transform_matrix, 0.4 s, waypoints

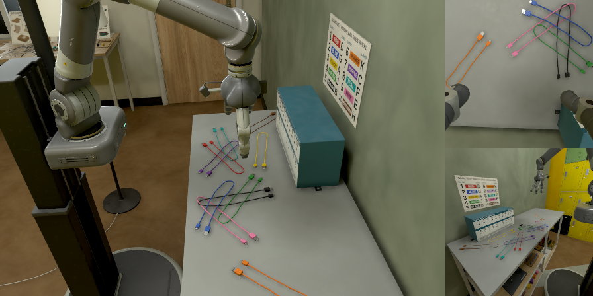R 566 -204 391, 0 0 -100, 0 100 0, 109, tips 0 -72 176, 30 123 159, 0 61 178, -30 123 159. Base. Camera 510 -1015 893, 0 83 -55, 100 -4 -5
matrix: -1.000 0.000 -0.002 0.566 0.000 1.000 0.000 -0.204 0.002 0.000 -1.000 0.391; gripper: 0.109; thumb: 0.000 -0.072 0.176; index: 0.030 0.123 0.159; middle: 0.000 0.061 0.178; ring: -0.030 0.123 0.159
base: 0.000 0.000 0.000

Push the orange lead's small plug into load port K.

matrix: -1.000 0.000 0.000 0.564 0.000 1.000 0.000 -0.188 0.000 0.000 -1.000 0.356; gripper: 0.079; thumb: 0.000 -0.058 0.175; index: 0.030 0.125 0.157; middle: 0.000 0.042 0.171; ring: -0.030 0.125 0.157
